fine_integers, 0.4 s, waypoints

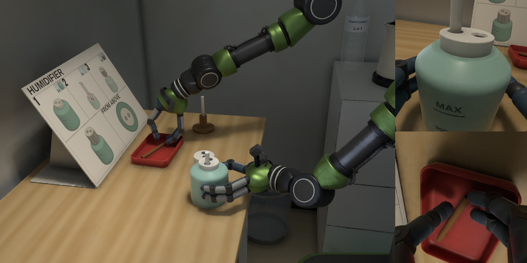R 653 -142 33, 28 4 -96, -96 -5 -29, 17, tips 0 -18 145, 12 16 146, -12 17 146. L 508 123 55, 99 -4 -11, -4 -100 0, 82, tips 0 51 145, 12 -49 146, -12 -49 146. Base. Camera 475 941 589, 6 -89 -44, -100 -5 -4
65325,-14195,3308,-21068,19958,-2654,1724,0,-1775,14516,1151,1596,14647,-1151,1722,14649,50807,12304,5460,23165,-419,20843,8208,0,5063,14489,1152,-4851,14634,-1151,-4859,14639,0,0,0

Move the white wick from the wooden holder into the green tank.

65347,-14244,4553,-21067,19959,-2653,1761,0,-1737,14515,1152,1594,14639,-1152,1743,14689,50807,12308,5473,23169,-421,20842,6733,0,2418,14212,1152,-2652,14445,-1152,-2657,14440,9,-14,-1
